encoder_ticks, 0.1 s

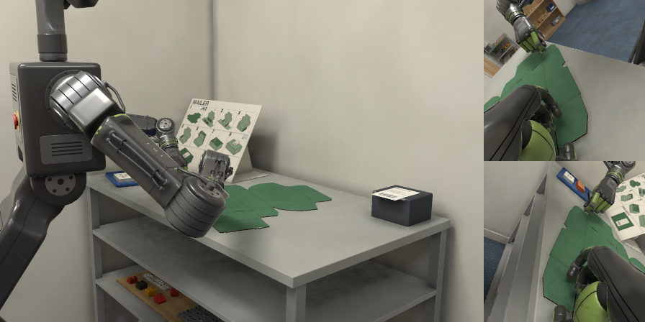R joints 37 46 -60 119 71 -54 -25, 348 -52 6, 2 13 -99, 14 98 14, 25, tips 16 19 107, 17 74 107, 6 43 74, -10 40 66, -21 39 59. L joints 40 63 -52 92 114 -73 -84, 395 277 10, -1 -12 -99, 13 98 -12, 23, tips 16 -20 106, 17 -73 107, 6 -44 74, -10 -40 66, -21 -39 59. Torso joints 432. Base. Camera -149 -1271 442, 45 87 -20, 89 -46 0
2471,2567,1361,3398,2860,1439,1761,25,16,19,107,17,74,107,6,43,74,-10,40,66,-21,39,59,2506,2769,1451,3094,3342,1213,1088,23,16,-20,106,17,-73,107,6,-44,74,-10,-40,66,-21,-39,59,432,0,0,2048

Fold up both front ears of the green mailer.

2456,2560,1352,3378,2850,1455,1744,25,16,19,107,17,74,108,6,44,74,-10,40,67,-21,39,60,2493,2756,1447,3076,3334,1223,1070,23,16,-19,106,17,-74,107,6,-44,75,-10,-41,66,-21,-39,60,432,0,0,2048
